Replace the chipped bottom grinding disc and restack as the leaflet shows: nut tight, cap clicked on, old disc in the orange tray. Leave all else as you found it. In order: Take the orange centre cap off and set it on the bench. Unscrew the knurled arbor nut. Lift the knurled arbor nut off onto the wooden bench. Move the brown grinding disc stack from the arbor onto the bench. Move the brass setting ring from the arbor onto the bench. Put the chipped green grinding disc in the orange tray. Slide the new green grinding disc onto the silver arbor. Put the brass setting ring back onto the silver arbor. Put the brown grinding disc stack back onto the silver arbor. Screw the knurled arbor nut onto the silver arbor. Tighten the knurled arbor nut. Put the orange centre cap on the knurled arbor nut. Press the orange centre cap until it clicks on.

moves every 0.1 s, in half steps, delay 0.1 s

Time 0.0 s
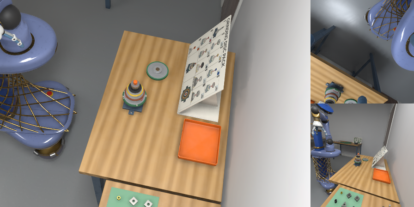C559 R378758453500600500504500600142t500418647i571541647m429541647e348706528

hold
B501498500
B504492498
B509485496
B514477495
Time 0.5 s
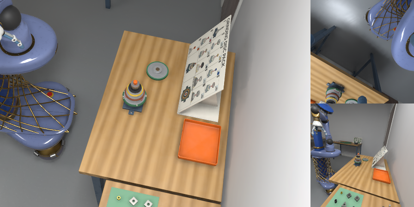C559 R379758450500600500504500600142t500418647i571541647m429541647e350706525

B517469494
B521462492
B524457491
B528451489
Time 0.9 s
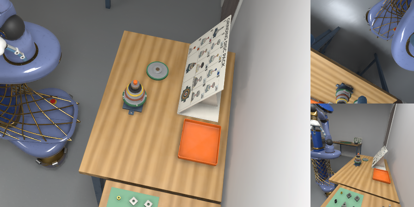C559 R384758436500600500506500600142t500418647i571541647m429541647e355706514

B530446488
B532442488
B533440488
B534438487
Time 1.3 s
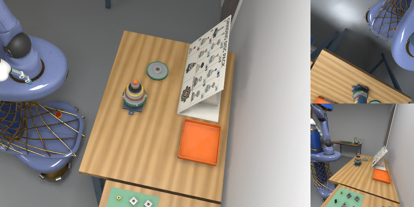C559 R394758407500600500510500599142t500418647i571541647m429541647e369706484

B534439487
B534439487
B534440487
B532442487
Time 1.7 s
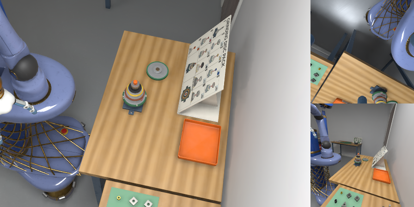C559 R402758382500600500514500599142t500418647i571541647m429541647e378706463

B530446488
B527452490
B524457491
B521464492
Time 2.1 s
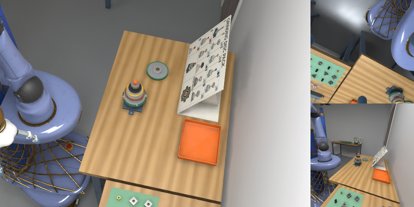C559 R409758355500600500517500598142t500418647i571541647m429541647e389706433

B516471494
B512478496
B508486497
hold
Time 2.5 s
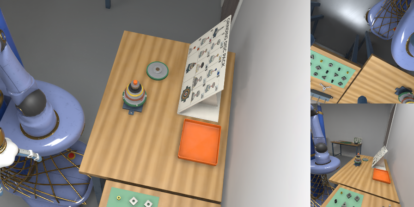C559 R411758344500600500519500598142t500418647i571541647m429541647e393706422

hold
hold
hold
hold
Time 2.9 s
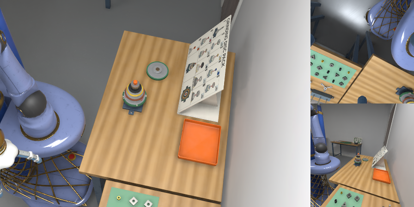C559 R411758344500600500519500598142t500418647i571541647m429541647e393706422

hold
R514504518500502500500t500502500i498499500m502499500
R531510540500504500500t500508500i493496500m507496500
R547514561500508500500t500512500i490494500m510494500
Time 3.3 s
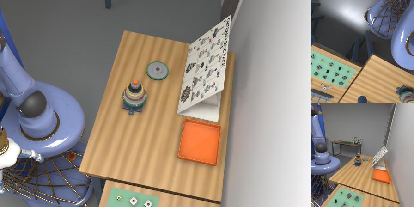C559 R413759346500600500520500598142t500419647i569540647m431540647e392707423

R557518574500510500500t500511500i491495500m509495500
R563520580500510500500t500508500i491495500m509495500
R566520583501510498500t500506500i491495500m509495500
R566520583503510500500t500505500i491495500m509495500
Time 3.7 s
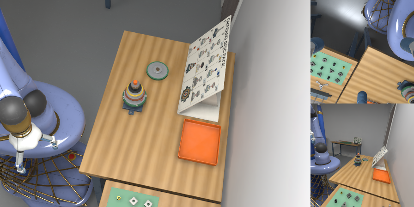C559 R425763362500600499527501596117t500433647i558533647m442533647e384709431

R566520583503510500500t500505500i491495500m509495500
R566520583502512497500t500507500i491495500m509495500
R565520584502512497500t500508500i491494500m509494500e497504518
R565520584503510500500t500508500i491494500m509494500e505502514
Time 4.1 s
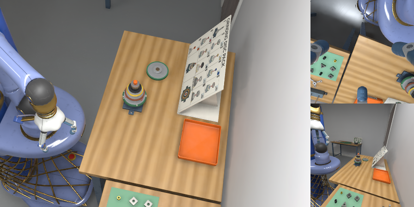C559 R441768382500600499535501594093t500442647i545526647m455526647e380711436

R568520584503510500500t500508500i490494500m510494500
R566520583502510497500t500508500i490494500m510494500
R564520582502510497500t500508500i489494500m511494500
R566520583502510497500t500509500i489494500m511494500
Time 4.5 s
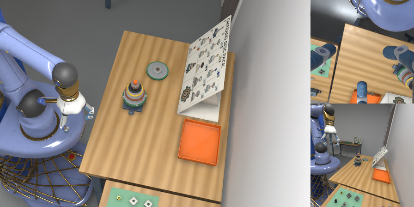C559 R453772398499600499541502591072t500450647i536520647m464520647e381711437

R568520584504512498500t500512499i489494499m511494499
R568520584504512498500t500512499i490494499m510495499
R568520584501510498500t500513500i495497500m505497500
R566520583501510498500t500512500i496498500m504498500
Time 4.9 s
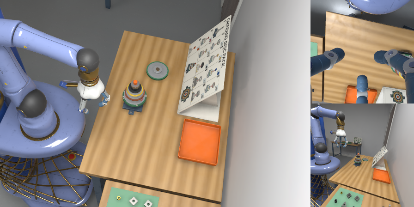C559 R468777418499600499550502587042t500466646i523513646m477513646e389708434

R568520584504510498500t500505500i499500500m501499500
R568520584504510498500t500508497i487493495m513492495
R568520584502510497500t500502500i499499500m501499500
R568520584502510497500t500504499i495497498m505497498
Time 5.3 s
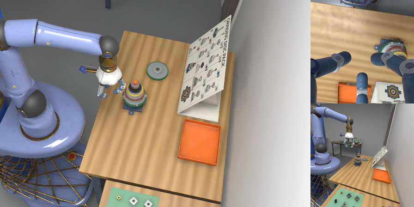C559 R481781434499600499555501583027t500475645i517510645m483509645e399706429

R568522584504510498500t500512496i488493494m512493494
R568522584504510498500t500499501i503502501m497502501
R564522582501510498500t500498502i507504503m493504503
R556524573501510498500e598522475
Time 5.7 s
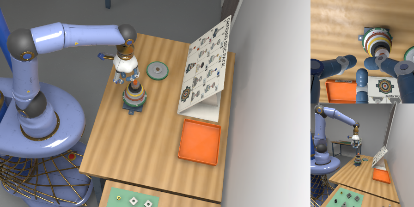C559 R494785451499600499562501579017t500479645i513507643m487507644e419706420

R546530559502508497500
R530536534
R513536517
R504524505
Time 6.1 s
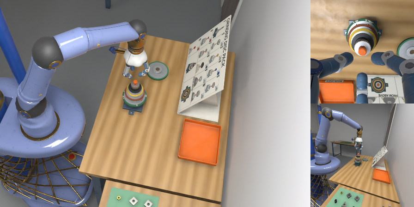C559 R502792462500600499565501576032t500476647i520512647m479512647e436711417

hold
hold
hold
hold
hold
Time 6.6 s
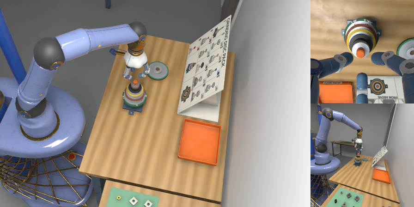C559 R503794462500600500565500576032t500476647i521512647m479512647e437711417

R503498500
hold
hold
hold
R500520497
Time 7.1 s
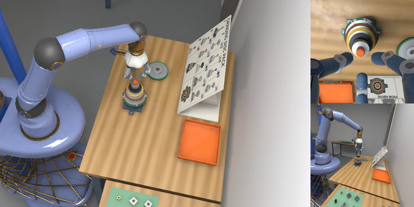C559 R503794462500600500565500576032t500476647i521512647m479512647e438711417

R504538495
R504542495500500503500
R502540497
R501534498
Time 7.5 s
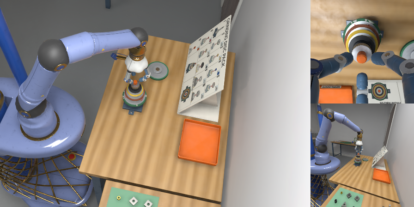C559 R503801461499600500565501576032t500476647i521512647m479512647e440713417

R500528500
R497516500
R500506500
hold
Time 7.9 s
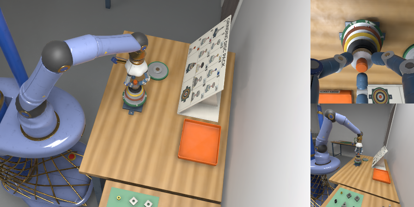C559 R503806461499600500565501576032t500476647i521512647m479512647e443714416

hold
Rt500503500i497498500m503499500
Rt500505500i496497500m505498500
Rt500505500i495497500
Rt500505500i495497500m505497500
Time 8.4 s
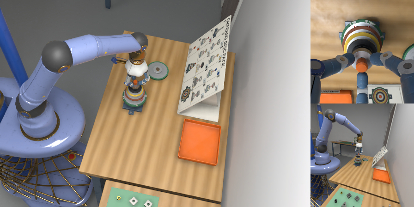C559 R504806461499600500565500576025t500480647i518510647m482511647e443714416

Rt500505500i495498500m505497500
Rt500505500i495497500m505497500
Rt500505500i495497500m505497500
Rt500500499i497498500m500499500
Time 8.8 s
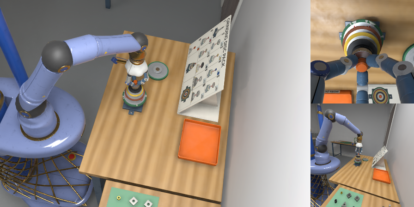C559 R504806461499600500565500576015t500484647i513508647m486508647e443714416

Rt500513493i484491490m517490489
Rt500525484i470483475m531481474
Rt500528482i468482471m534480471
Rt500524485i472484477m529482477
R498496499
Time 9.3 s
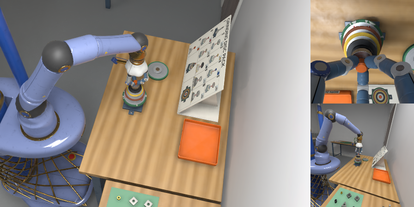C559 R504807461499600500565500576010t500486646i511506646m489508646e443714416

Rm527481478
hold
R498494499
R498486499
R498478499t500525484i471483475m529479475
R500474500t500524485i472482477m529480476
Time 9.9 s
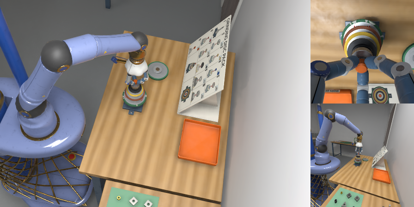C559 R504805461499600500565500576010t500486646i510507646m489508646e442713416

R502472501i474483478m528481477
R500480500t500524486i474483479
hold
hold
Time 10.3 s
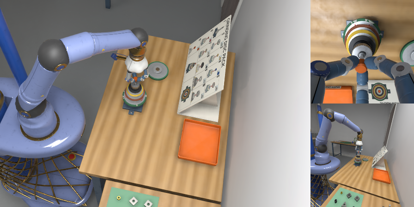C559 R503800461499600500565500576010t500486646i510507645m488507646e440713417

hold
R511500478
R521500454
R535500429
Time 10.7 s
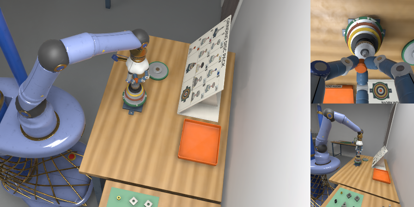C559 R505800458499600500565500576010t500486646i510507645m488507646e441713416

R541504416
R544516409t500524485i475482479
R545532411
R537554425e533522462
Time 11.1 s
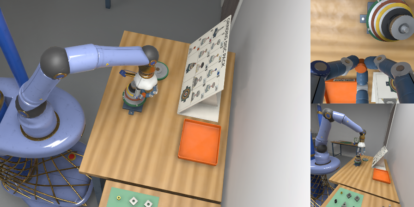C559 R514803440499600500565500576010t500486646i510506645m488507646e443714411

R528576444t500527482i471481475m531480473
R516592465t500530479i468479470m534478468
R507602483t500533476i466477465m537477463
R501602496
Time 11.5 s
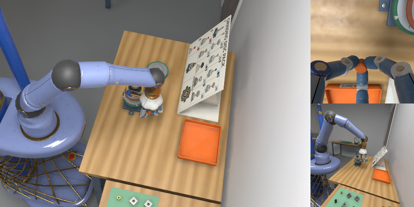C559 R520820429499600500565501576010t500486646i510506645m489507646e451720404

R499598502m536476464
R498578503t500532477
R499558502
R497542500
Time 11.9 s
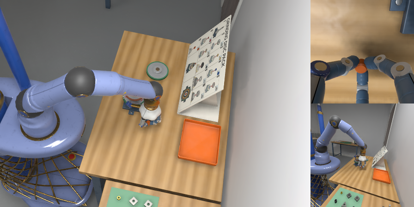C559 R520839429499600500565501576010t500486646i510506645m489507646e460727403

R499532502
R499516502t500530479i469478469m534477467
R500504500t500525484i474481477m529480475
Rt500524486i476481480m527481478
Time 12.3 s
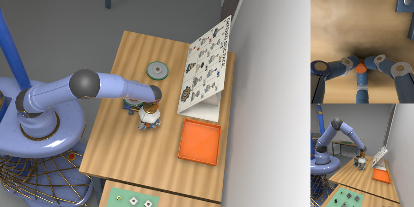C559 R520845429499600500565501576010t500486646i510506645m489507646e463730403

Rt500524485
Rt500519490i481486486m521485485
Rt500507497i493495496m508494496
Rt500499500i500501500m499500500
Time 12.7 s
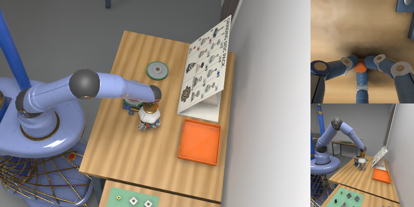C559 R520844429499600500565500576011t500485646i510506645m488507646e463730403

Ri501501500m499501500
Rt500499499m499501499
Rt500499499i501501499m499501499
Rt500495499i506503499m495503499
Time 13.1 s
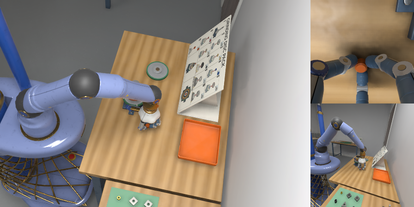C559 R520844429499600500565500576016t500483646i512507646m486508646e463730403

Rt500492500i508505500m494504500
Rt500495501i507504501m495503501
Ri504502501
hold
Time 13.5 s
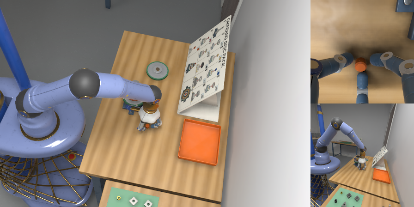C559 R520844429499600500565500576030t500477647i519512646m480512647e463730403

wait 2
R500478500t500494500i506503501m495503500
R500454500500502500500t500489500i510505501m490505500
R500428500500516500500m491505500
R501412498500532500500i506503500
